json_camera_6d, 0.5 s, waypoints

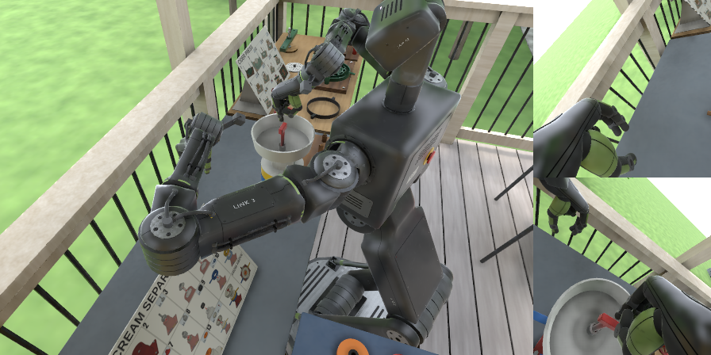R 52 -177 979, 1 69 72, -91 -29 30, 0, tips 21 44 90, 16 55 126, 6 44 75, -10 40 66, -23 38 60. L -184 -37 945, 2 70 72, 61 56 -56, 33, tips 15 -22 124, 23 -70 125, 6 -71 125, -10 -40 66, -21 -39 60. Base. Camera 964, -1 -69 -72
{"right": {"position": [0.052, -0.177, 0.979], "rotation": [-0.417, 0.658, -0.628, -0.909, -0.294, 0.295], "gripper": 0.000, "thumb": [0.021, 0.044, 0.090], "index": [0.016, 0.055, 0.126], "middle": [0.006, 0.044, 0.075], "ring": [-0.010, 0.040, 0.066], "little": [-0.023, 0.038, 0.060]}, "left": {"position": [-0.184, -0.037, 0.945], "rotation": [0.795, -0.444, 0.414, 0.607, 0.563, -0.561], "gripper": 0.033, "thumb": [0.015, -0.022, 0.124], "index": [0.023, -0.070, 0.125], "middle": [0.006, -0.071, 0.125], "ring": [-0.010, -0.040, 0.066], "little": [-0.021, -0.039, 0.060]}, "base": [0.000, 0.000, 0.000]}

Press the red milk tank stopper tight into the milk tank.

{"right": {"position": [0.052, -0.177, 0.979], "rotation": [-0.416, 0.658, -0.628, -0.909, -0.294, 0.295], "gripper": 0.070, "thumb": [0.015, -0.013, 0.123], "index": [0.015, 0.105, 0.124], "middle": [0.006, 0.043, 0.075], "ring": [-0.010, 0.040, 0.066], "little": [-0.022, 0.039, 0.059]}, "left": {"position": [-0.185, -0.037, 0.945], "rotation": [0.795, -0.444, 0.414, 0.607, 0.563, -0.561], "gripper": 0.034, "thumb": [0.015, -0.022, 0.124], "index": [0.023, -0.070, 0.125], "middle": [0.006, -0.072, 0.125], "ring": [-0.010, -0.040, 0.065], "little": [-0.021, -0.039, 0.060]}, "base": [0.000, 0.000, 0.000]}
